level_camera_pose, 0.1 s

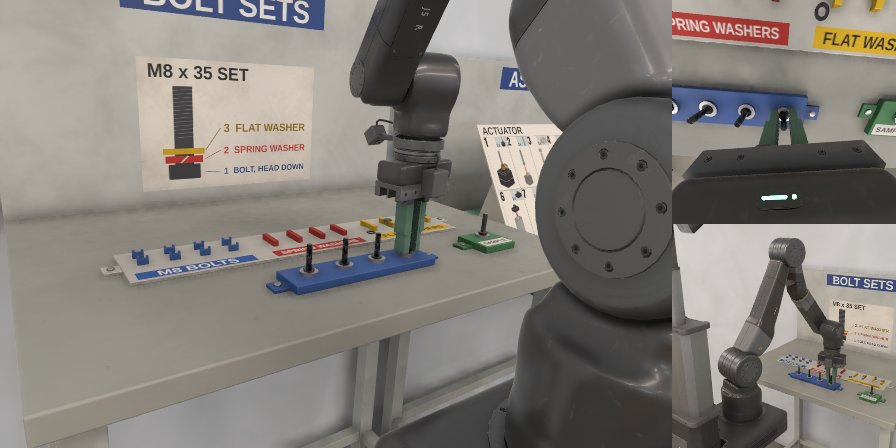R 116 225 677, -1 100 0, 73 0 69, 14. Base. Camera 1116, 2 29 96, 100 -6 0
R529556419499600500573500569014 B500500500

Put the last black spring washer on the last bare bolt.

R529556419499600500573500569029
